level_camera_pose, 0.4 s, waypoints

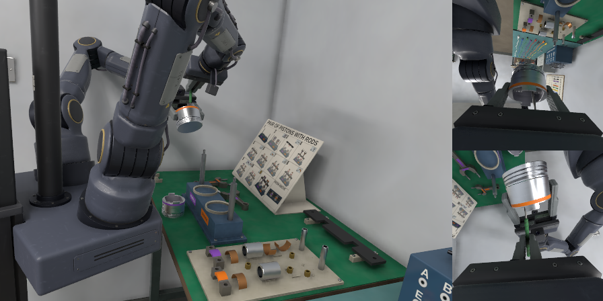R -92 79 979, -41 57 72, -90 -12 -42, 7. L -94 154 935, 49 31 -81, 86 0 52, 72. Base. Camera 484, 3 25 97, 100 -10 0
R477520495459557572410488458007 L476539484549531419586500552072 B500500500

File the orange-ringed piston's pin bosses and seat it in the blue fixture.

R477520494460556572410489458000 L476538484548532418586501551063
